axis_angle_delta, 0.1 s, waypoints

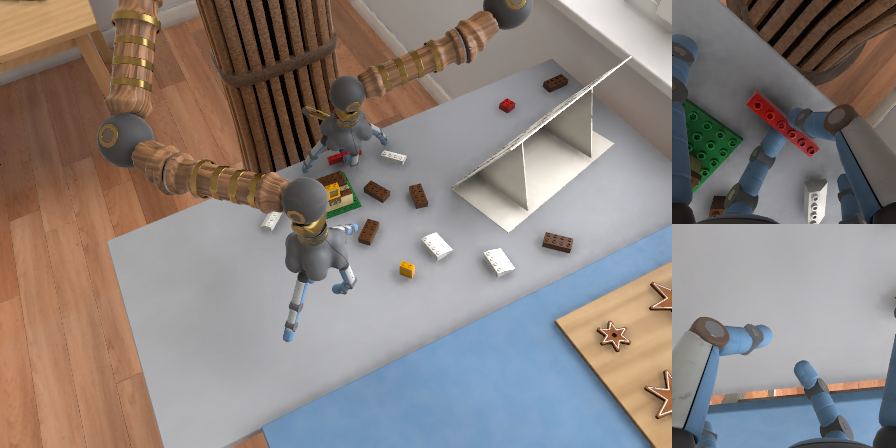R 717 -207 124, 0 0 -100, 79 61 0, 41, tips 0 -31 179, 144 0 159, 0 30 178, -146 0 158. L 320 25 24, -25 2 -97, -97 7 25, 9, tips 0 19 180, 116 0 177, 0 -10 176, -116 0 177. Base. Camera 1342 -357 1197, -56 18 -81, 42 90 -9

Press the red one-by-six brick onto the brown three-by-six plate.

right position: 0.0 0.0 0.0; index: 0.3 0.0 -0.2; middle: 0.0 0.0 0.0; ring: 0.0 0.0 0.0
left position: -0.1 0.0 -0.3; rotation: 0.73 -0.20 -0.65 0.1; gripper: 0.0; thumb: 0.0 -1.7 -0.9; index: 0.1 0.0 -0.1; middle: 0.0 2.0 -1.4; ring: 0.0 0.0 0.0
base: 0.0 0.0 0.0
